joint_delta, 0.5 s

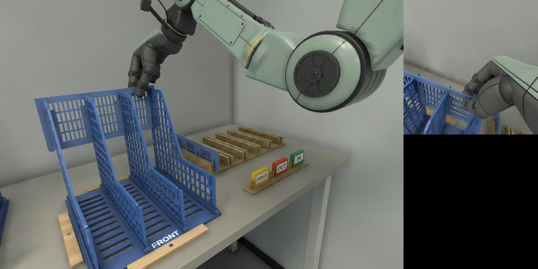R joints -4 28 95 16 -81 12, 737 146 252, 3 36 -93, 100 5 5, 0, tips 21 46 148, 31 63 150, 9 63 149, -13 52 68. Torso joints 675. Camera 134 346 325, 80 -52 -31, -56 -83 -5

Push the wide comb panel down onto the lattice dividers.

R499494484499517495501t503532485i496484492m497484491r500500500
